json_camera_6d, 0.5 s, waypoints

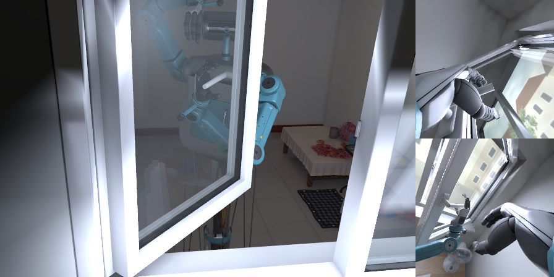R -46 -357 1482, 2 100 4, -28 5 -96, 49, tips 16 17 124, 21 79 125, 4 84 125. L 24 -172 1267, 50 12 -86, 17 96 24, 70, tips 15 -4 124, 21 -89 126, 4 -89 125. Camera 2120, 4 -92 -40
{"right": {"position": [-0.046, -0.357, 1.482], "rotation": [0.961, -0.009, -0.277, -0.277, 0.049, -0.960], "gripper": 0.049, "thumb": [0.016, 0.017, 0.124], "index": [0.021, 0.079, 0.125], "middle": [0.004, 0.084, 0.125]}, "left": {"position": [0.024, -0.172, 1.267], "rotation": [-0.846, 0.267, -0.462, 0.173, 0.956, 0.235], "gripper": 0.070, "thumb": [0.015, -0.004, 0.124], "index": [0.021, -0.089, 0.126], "middle": [0.004, -0.089, 0.125]}}

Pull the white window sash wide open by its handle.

{"right": {"position": [-0.051, -0.331, 1.449], "rotation": [0.987, -0.159, 0.004, -0.030, -0.209, -0.977], "gripper": 0.058, "thumb": [0.015, 0.011, 0.124], "index": [0.021, 0.083, 0.126], "middle": [0.004, 0.083, 0.125]}, "left": {"position": [0.003, -0.174, 1.304], "rotation": [-0.848, 0.269, -0.456, 0.176, 0.956, 0.236], "gripper": 0.071, "thumb": [0.015, -0.004, 0.124], "index": [0.021, -0.090, 0.126], "middle": [0.004, -0.090, 0.125]}}
